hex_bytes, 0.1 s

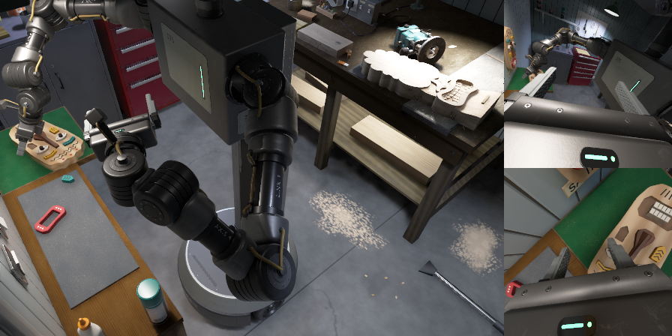R -777 934 970, -50 86 -8, -17 -1 99, 69. L -264 507 629, -30 7 95, 95 -12 30, 110. Base. Camera 1056, 0 74 68, 100 0 0

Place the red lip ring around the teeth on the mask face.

7CE7187ED8788077455EF800800800800800800000800800800
